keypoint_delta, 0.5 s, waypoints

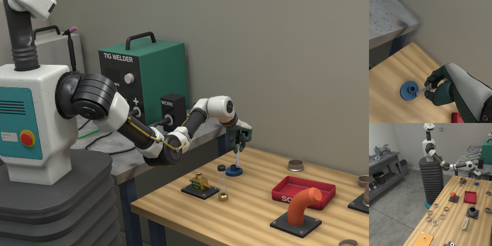R 130 810 1928, 1 100 0, 62 0 78, 5, tips 14 37 124, 25 57 125, 6 56 125, -10 40 61, -21 40 55. Base. Camera 916, -3 34 94, 100 8 0

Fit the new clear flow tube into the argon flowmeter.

R495418497502499503496500496t502517494i497490496m499493497r500501496l500500498 B500500500
